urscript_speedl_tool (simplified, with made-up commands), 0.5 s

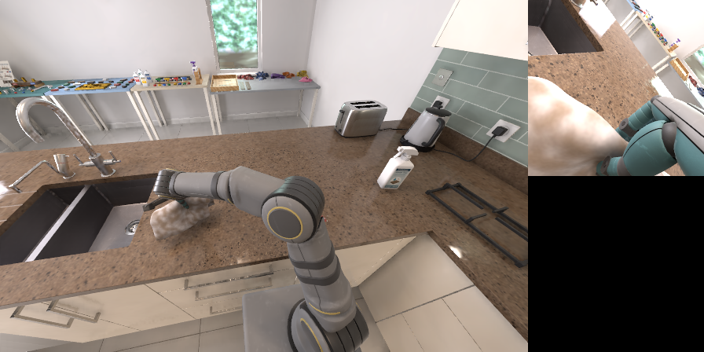R -281 497 394, 0 100 -1, -39 1 92, 7, tips 8 23 105, 18 39 105, 2 44 107. Base. Head -9 43. Camera 619, 0 68 73, 100 0 0

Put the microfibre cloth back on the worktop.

speedl(in_tool([0.047, 0.013, 0.001, 0.00, 0.00, -0.14]), a=5)
rq_move(255)
set_thumb([0.000, 0.000, 0.000])
set_index([0.000, 0.000, 0.000])
set_middle([0.000, 0.000, 0.000])
set_base([0.000, 0.000, 0.000])
set_head([0.00, 0.00])
